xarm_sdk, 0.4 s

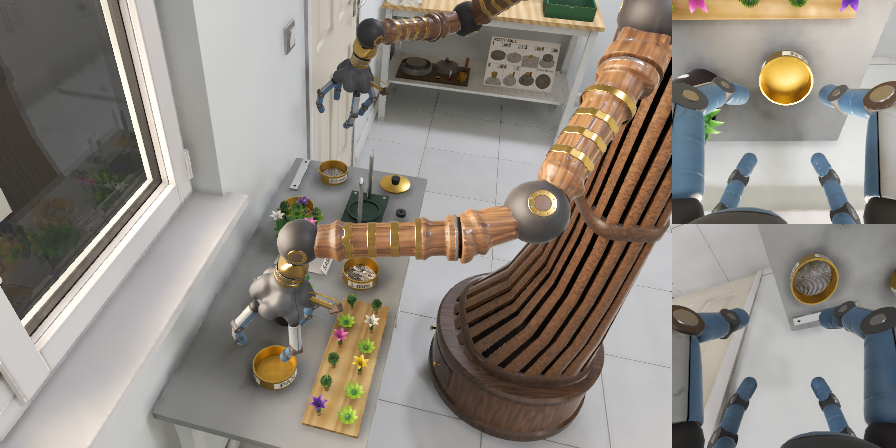R 685 -279 231, 27 -14 -95, 92 33 22, 115, tips 0 -67 179, 67 0 179, 0 67 179, -67 0 179. L 787 565 162, 25 -5 -97, -53 83 -18, 115, tips 0 67 179, 67 0 179, 0 -67 179, -67 0 179. Camera 617 1286 1098, 4 -75 -66, -100 -6 2
right.set_servo_cartesian([685.0, -278.5, 230.5, 167.2, 12.5, 107.2])
right.set_gripper_position(500)
right.move_thumb(0.0, -67.5, 179.0)
right.move_index(67.1, 0.0, 178.8)
right.move_middle(0.0, 67.1, 178.8)
right.move_ring(-67.1, 0.0, 178.8)
left.set_servo_cartesian([786.9, 565.4, 161.8, -169.7, 10.2, -145.5])
left.set_gripper_position(500)
left.move_thumb(0.0, 67.3, 179.0)
left.move_index(67.2, 0.0, 179.0)
left.move_middle(0.0, -67.2, 179.0)
left.move_ring(-67.2, 0.0, 179.0)

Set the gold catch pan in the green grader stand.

right.set_servo_cartesian([685.9, -278.7, 193.6, 167.2, 12.5, 107.2])
right.set_gripper_position(502)
right.move_thumb(0.0, -67.3, 179.0)
right.move_index(67.1, 0.0, 179.3)
right.move_middle(0.0, 67.1, 179.3)
right.move_ring(-67.1, 0.0, 179.2)
left.set_servo_cartesian([787.2, 565.1, 125.1, -169.7, 10.3, -145.5])
left.set_gripper_position(501)
left.move_thumb(0.0, 67.6, 179.0)
left.move_index(67.6, 0.0, 179.1)
left.move_middle(0.0, -67.5, 179.1)
left.move_ring(-67.5, 0.0, 179.1)
